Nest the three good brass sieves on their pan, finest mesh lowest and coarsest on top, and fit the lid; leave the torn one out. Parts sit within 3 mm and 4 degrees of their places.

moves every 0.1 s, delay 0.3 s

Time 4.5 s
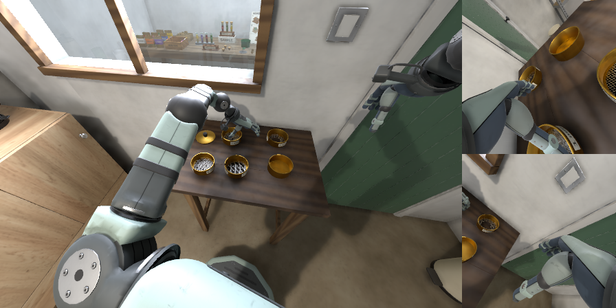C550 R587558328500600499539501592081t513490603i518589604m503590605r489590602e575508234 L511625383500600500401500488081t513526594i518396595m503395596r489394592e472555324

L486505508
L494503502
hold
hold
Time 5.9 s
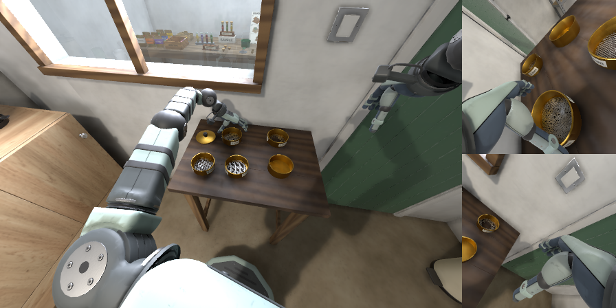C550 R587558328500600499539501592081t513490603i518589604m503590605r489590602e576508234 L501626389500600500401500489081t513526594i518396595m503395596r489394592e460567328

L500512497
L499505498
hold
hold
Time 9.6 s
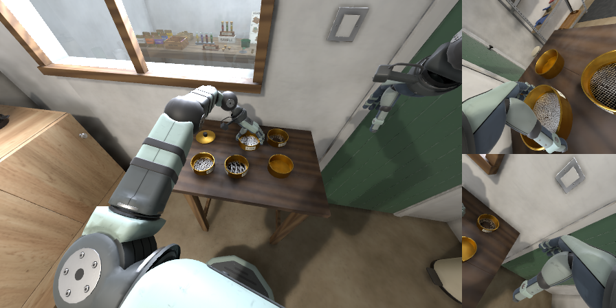C550 R587558328500600499539501592081t513490603i518589604m503590605r489590602e576508234 L524622368500600500404500527081t513515601i518407601m503408605r490410602e475554323

L536491465500517500500t496492502i499513504r501507502e517507496
L534494467500515500500
L531497470500512500500
L525501475500508500500
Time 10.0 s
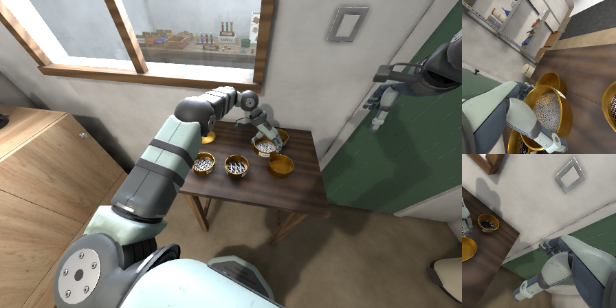C550 R587558328500600499539501592081t513490603i518589604m503590605r489590602e575508234 L540618355500600500414500551081t513515601i518407601m503408605r490410602e482554320

L518505481500505500500
L510507488
L504508493
hold
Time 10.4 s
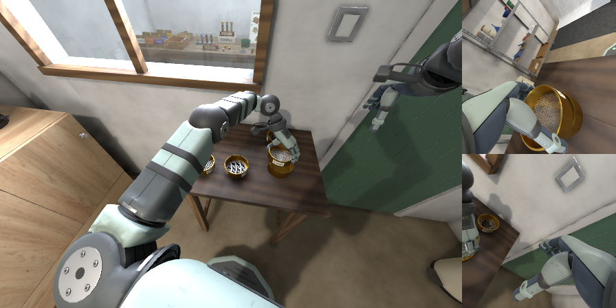C550 R587558328500600499539501592081t513490603i518589604m503590605r489590602e575508234 L551618345499600500421499562081t513516600i518407602m503408605r490410602e489557318

hold
hold
hold
Lt497491502i499514504m501512501r501508502
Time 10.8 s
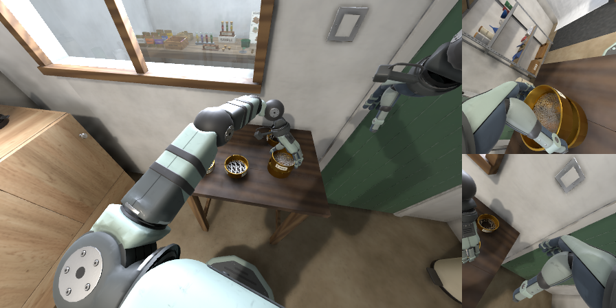C550 R587558328500600499539501592081t513490603i518589604m503590605r489590602e575508234 L553621344500600500422500562081t513516600i518407602m503408605r490410602e491558317

L498499499
hold
L498500499
hold
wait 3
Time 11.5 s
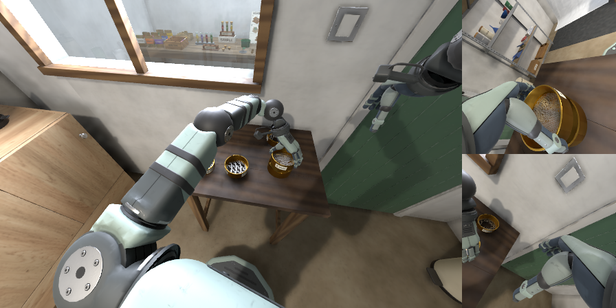C550 R587558328500600499539501592081t513490603i518589604m503590605r489590602e575508234 L552621344500600500422500562081t514516600i518408602m503409605r490411603e491558317

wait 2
L498502498499500499500
L497505498498500498500
L497506499499500498500
L498506499
L499506498
L499505497
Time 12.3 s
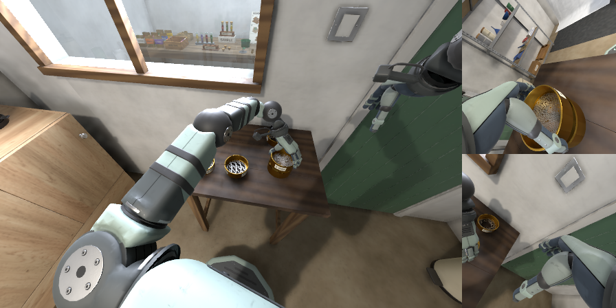C550 R587558328500600499539501592081t513490603i518589604m503590605r489590602e575508234 L552623344502600498422502562081t514516600i518408602m503409605r490411603e490560318

hold
hold
hold
L498500498t498495502i500507502m501506501r500504501
